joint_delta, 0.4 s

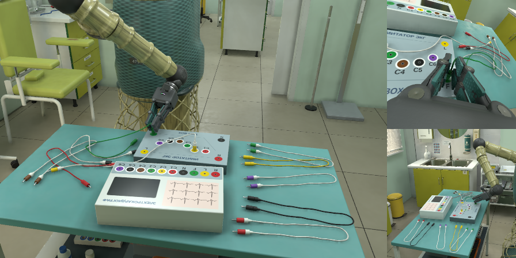R joints 114 -14 62 129 59 101 154, 486 179 85, 84 -13 -52, -15 -99 0, 12. Torso joints 584. Camera 1505 591 664, -85 -22 -48, -26 97 2

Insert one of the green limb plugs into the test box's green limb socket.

R498501499501499499500515
